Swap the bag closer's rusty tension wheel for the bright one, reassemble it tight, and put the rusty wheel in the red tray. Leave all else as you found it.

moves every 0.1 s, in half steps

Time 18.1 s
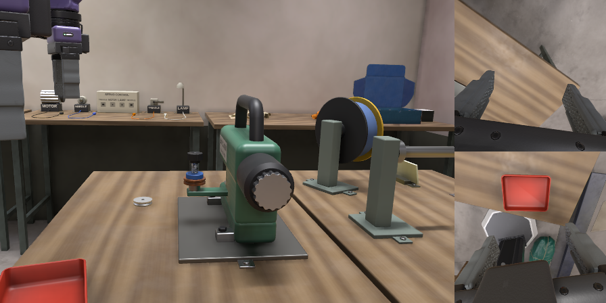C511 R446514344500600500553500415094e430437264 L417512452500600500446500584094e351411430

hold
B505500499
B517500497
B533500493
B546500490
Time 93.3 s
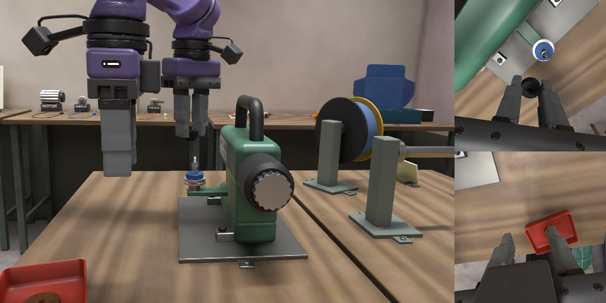C511 R469527361500600501513501401048e460436285 L484527421499600501425500433026e408439435

R498498485 L519526443
L509518471
hold
L501502496
hold
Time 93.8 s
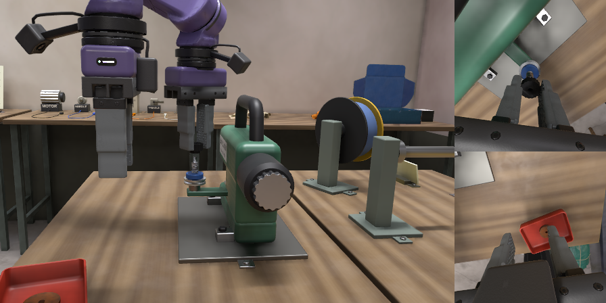C511 R469527359500600500514500401048e459437283 L487530414500600500425500433026e411444430

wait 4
L500500502
hold
hold
L500508502
L500514502
L498520501
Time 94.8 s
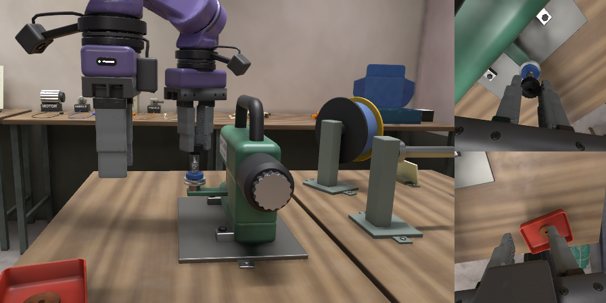C511 R469527359500600500513500401048e459437283 L486531414500600500425500433026e411444431

L498520500
L498514500
L500508500
hold
hold
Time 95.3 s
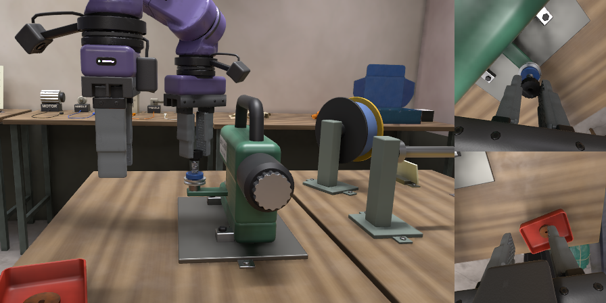C511 R469526359500600500513500401048e459437283 L486533414500600500425500433026e411445430

hold
L500504502500524500500
L500504502500554500500
L500504502500594500500e502512525
L500504502500626500500
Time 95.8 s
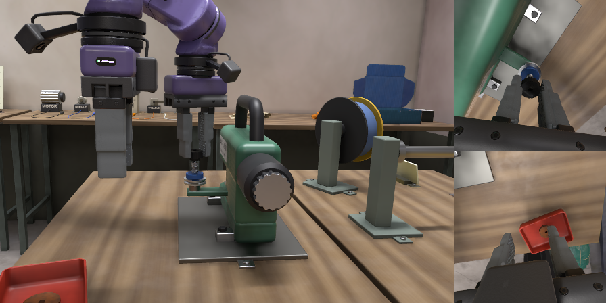C511 R469526359500600500513500401048e459437283 L486533414500600500412500452026e411446432

L500504502500648500500
L500502502500658500500e501522537
L500502502500664500500
L500502502500664500500
L500502502500664500500
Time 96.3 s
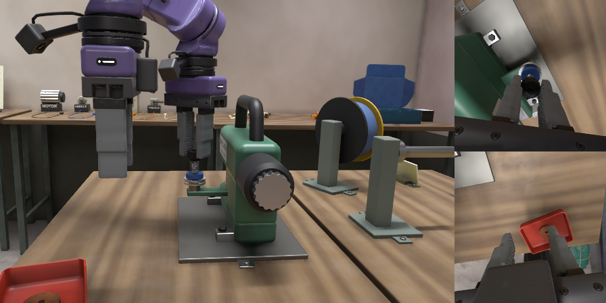C511 R469527359500600500513500401048e459436283 L486533414500600500422500562026e411449438

L500502502500664500500e503530528
L500502502500664500500
L500502502500664500500
L500502502500664500500e500532525
L500502502500664500500
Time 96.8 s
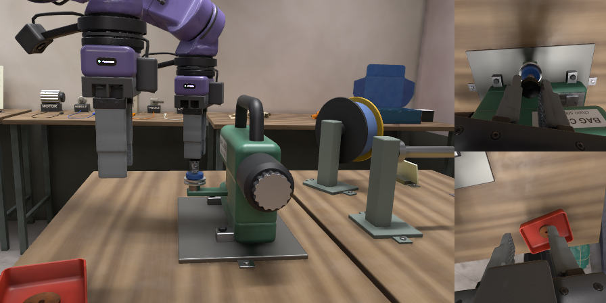C511 R469527359500600500513500401048e459436283 L486533414500600500522500598026e411454444

L500502502500664500500e498534522
L500502502500664500500
L500502502500664500500e500536516
L500502502500664500500
L500502502500664500500
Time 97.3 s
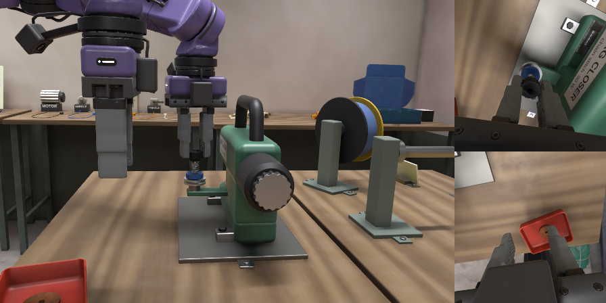C511 R469527359500600500513500401048e459437283 L486533414500600500594500533026e411461447

L500502502500664500500e499532510
L500500502500662500500
L500498502500662500500e500532508
L500498502500664500500
L500496502500662500500e497528505
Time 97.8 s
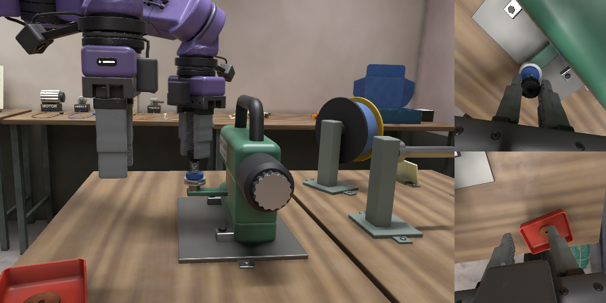C511 R469527359500600500513500401048e459436283 L486533414500600500562500421026e411467449

L500494502500660500500
L500492502500648500500e497524503
L500492502500608498500
hold
L500492502500526500500
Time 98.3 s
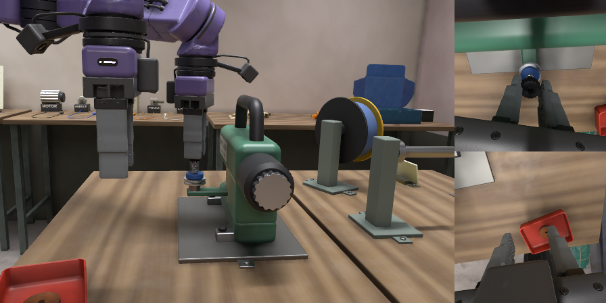C511 R469527359500600500513500401048e459436283 L486533414500600500488500401026e410471450

hold
hold
hold
hold
L500492502500474498510
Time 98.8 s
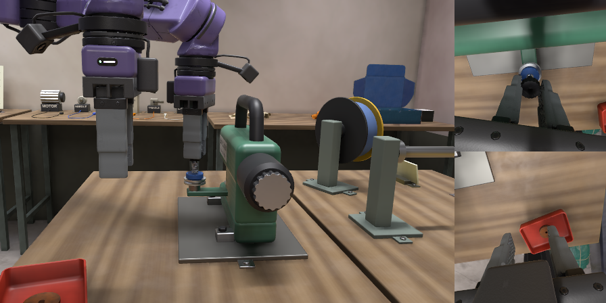C511 R469527359500600500513500401048e459436283 L486533414500600500485500401027e411471449

L500492502500444498500
L498496500500404500500e500484500
L498502500500372500500
L500502498500352500500
L500500500500342500500e501474496
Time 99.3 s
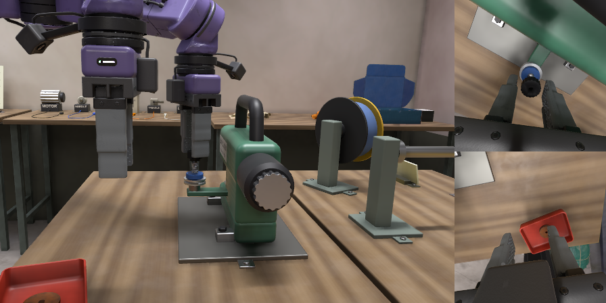C511 R469527359500600500514500401048e459437283 L486533414500600500556500417036e411467449

L500500498500340500500
L498502500500338500500
L500502500500338500500e500476492
L500500502500336500500
L500500500498336500500
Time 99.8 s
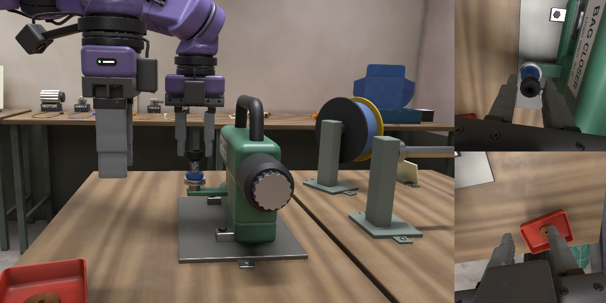C511 R469527359500600500513500401048e459436283 L486533414500600500599500514036e411462448

L500500502500338500500e501474488
L500500500500338500500
L500500500500338500500
L500500500500338500500e501472482
L500500500500336500500
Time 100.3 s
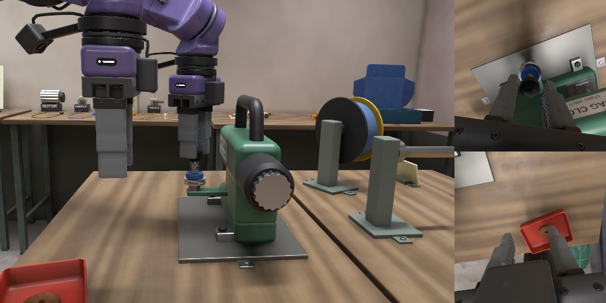C511 R469527359500600500513500401048e459436283 L486533414500600500530500595036e411456445

L498500500500338500500
L500500502500338500500e499474479
L500500500500338500500
L500500500500338500500
L500500500500336500500e498476475
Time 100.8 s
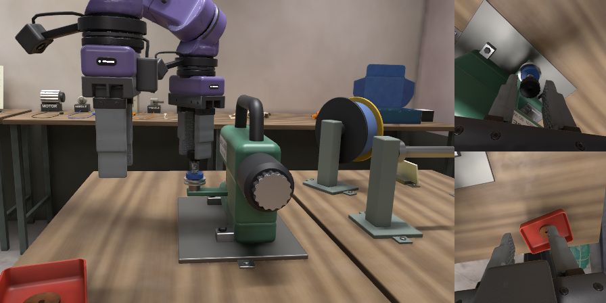C511 R469527359500600500513500401048e459436283 L486533414499600500427499568036e411451440

L500500500500338498500
L500500500500338498500
L500500502500338500500e499480471
L500500502500340500500
L500500500500350500500
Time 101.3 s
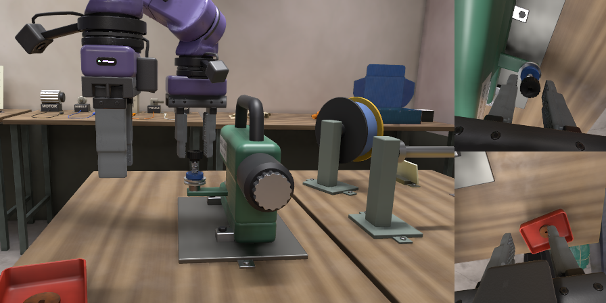C511 R469527359500600500513500401048e459436283 L486533414500600500407500464036e411447434

L500500500500392500500
hold
hold
L500500502500492500500
hold
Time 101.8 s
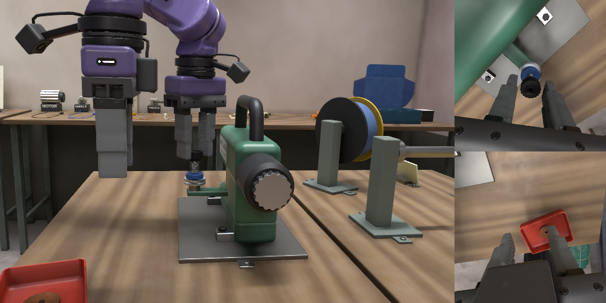C511 R469527359500600500513500401048e459436283 L486533414500600500426500433036e411445431

L500500500
hold
L498500500500514500465
L498500500500538500500e498504514
L500500500500574498500
L500500500500612500500
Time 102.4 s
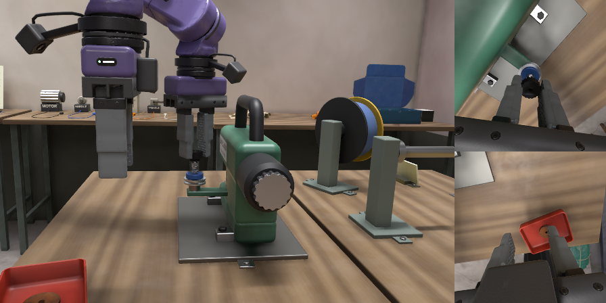C511 R469527359500600500513500401048e459436283 L486533414500600500416500446025e411446432

L500500500500638500500
L500500500500654500500e500520533
L500500500500658500500
L500500500500662500500
L500500500500662500500e497526534
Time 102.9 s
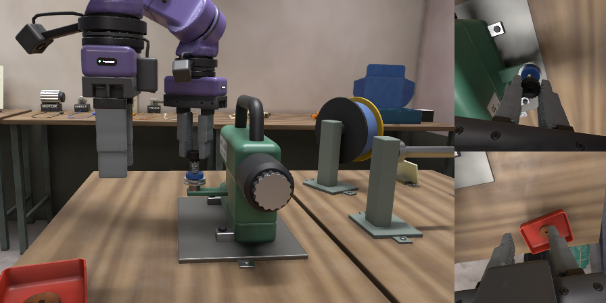C511 R469527359500600500513500401048e459436283 L486534414500600500406500533025e411449438

L500500500498662500500
L500500500500662500500
L500500500500662500500
L500500500500662500500e497530526
L500500500500662500500
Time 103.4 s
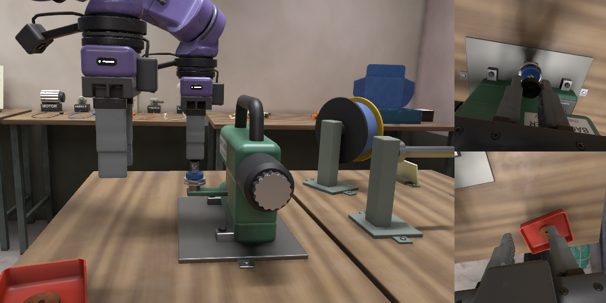C511 R469527359500600500513500401048e459436283 L486534414500600501500499600025e411454443

L500500502500662500500
L500500502500662500500e499532520
L500500502500662500500
L500500502500662500500
L500500502500662500500e498532514
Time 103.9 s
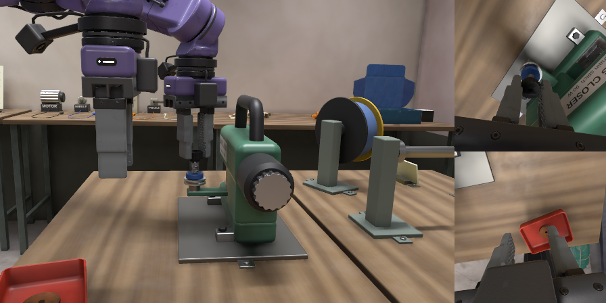C511 R469527359500600500513500401048e459437283 L486534414500600500590500543025e411460447

L500500502500664500500
L500500502500662500500
L500500502500662500500e500532508
L500500502500662500500
L500500502500664500500
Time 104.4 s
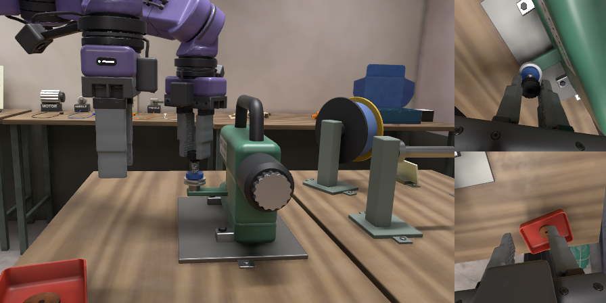C511 R469527359500600500513500401048e459436283 L486534414500600500578500437025e411466449

L500500502500662500500e500526502
L500500502502658500500
L500500502500630500500e497526503
L500500502500584500500
hold
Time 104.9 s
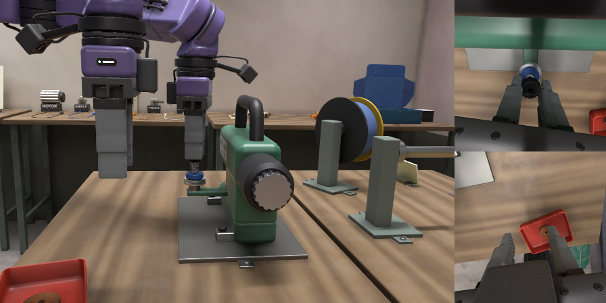C511 R469527359500600500513500401048e459437283 L486534414500600500492500400025e411471450

hold
hold
hold
L500500502502474500511
L500500502502446500500
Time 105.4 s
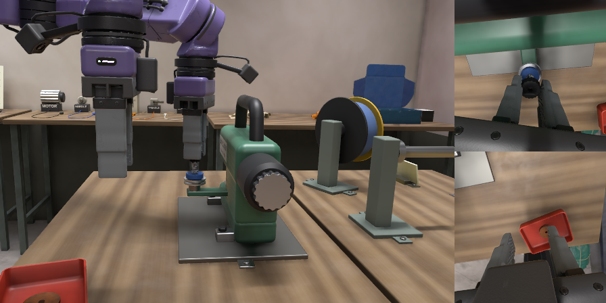C511 R469527359500600500513500401048e459437283 L486534414500600500488500401025e411471450

L500500502500404500500e500482500
L500500502500372500500
L500500502502350500500e501478496
L500500502502340500500
L499500498500338500500
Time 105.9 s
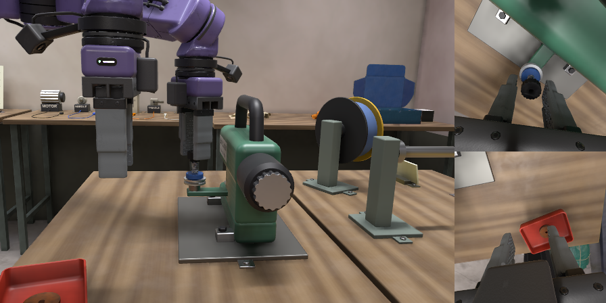C511 R469527359500600500514500401048e459436283 L486534414500600500565500424036e411467449

L500500498500338500500e500474494
L499500498500338500500
L500498498500338500500
L500498500500338500500e501470488
L500498500500338500500
